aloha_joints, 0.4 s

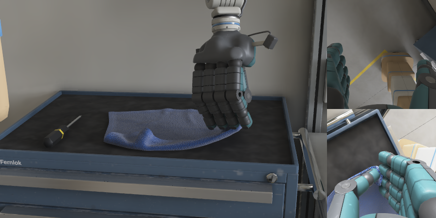R joints -47 94 85 109 -66 -131, 105 -672 74, -29 19 -94, -23 94 26, 0, tips 0 -17 181, 43 4 184, 14 5 184, -14 5 184, -43 4 184. L joints 49 13 56 15 -104 97, 651 241 98, 0 0 -100, 0 -100 0, 156, tips 0 97 180, 43 -93 183, 14 -93 183, -14 -93 183, -43 -93 183. Torso joints 728. Camera -586 -41 407, 79 -53 -32, -57 -82 -3
[0.862, 0.228, 0.983, 0.262, -1.819, 1.694, 1.00, 0.000, 0.097, 0.180, 0.043, -0.093, 0.183, 0.014, -0.093, 0.183, -0.014, -0.093, 0.183, -0.043, -0.093, 0.183, -0.825, 1.642, 1.492, 1.900, -1.155, -2.289, 0.00, 0.000, -0.017, 0.181, 0.043, 0.004, 0.184, 0.014, 0.005, 0.184, -0.014, 0.005, 0.184, -0.043, 0.004, 0.184, 0.728]

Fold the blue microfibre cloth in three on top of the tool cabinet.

[0.863, 0.228, 0.982, 0.261, -1.818, 1.694, 1.00, 0.000, 0.097, 0.180, 0.043, -0.093, 0.183, 0.014, -0.093, 0.183, -0.014, -0.093, 0.183, -0.043, -0.093, 0.183, -0.821, 1.630, 1.493, 1.886, -1.166, -2.284, 0.00, 0.000, 0.015, 0.164, 0.043, -0.009, 0.177, 0.014, -0.009, 0.177, -0.014, -0.009, 0.177, -0.043, -0.009, 0.177, 0.728]
